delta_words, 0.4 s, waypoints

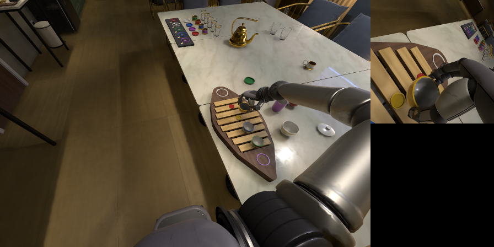R 289 539 480, 0 100 0, -46 0 89, 47, tips 14 6 104, 19 66 105, 4 66 105, -8 34 55. Base. Head -15 55. Camera 675, 0 82 57, 100 0 0

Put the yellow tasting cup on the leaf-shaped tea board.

R left 2 down 46 tipaway 0 close 15t500505500i500498500m500497499r500500500 B500500500
